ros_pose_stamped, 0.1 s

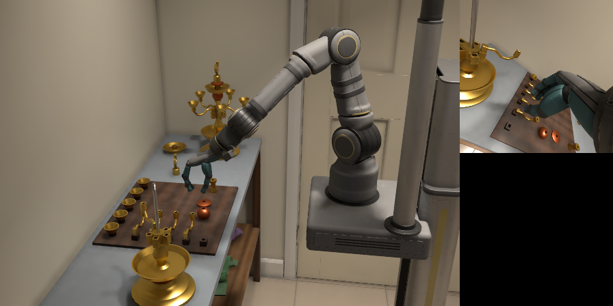R 465 162 205, 8 13 -99, 99 -12 6, 22, tips 12 22 105, 17 57 106, 3 57 105. Base. Camera 146 1336 857, 17 -89 -42, -98 -18 -2
pose: {position: {x: 0.4646, y: 0.1620, z: 0.2049}, orientation: {x: -0.744, y: -0.664, z: -0.073, w: 0.024}}
gripper: {position: 0.0219}
thumb: {thumb_x: 0.0125, thumb_y: 0.0223, thumb_z: 0.1049}
index: {index_x: 0.0174, index_y: 0.0570, index_z: 0.1056}
middle: {middle_x: 0.0030, middle_y: 0.0566, middle_z: 0.1054}
base: {forward: 0.0000, left: 0.0000, turn_left: 0.000}

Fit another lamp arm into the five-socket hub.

pose: {position: {x: 0.4953, y: 0.1284, z: 0.1504}, orientation: {x: -0.731, y: -0.675, z: -0.080, w: 0.057}}
thumb: {thumb_x: 0.0126, thumb_y: 0.0227, thumb_z: 0.1049}
index: {index_x: 0.0174, index_y: 0.0565, index_z: 0.1056}
middle: {middle_x: 0.0030, middle_y: 0.0562, middle_z: 0.1053}
base: {forward: -0.0002, left: 0.0000, turn_left: 0.000}
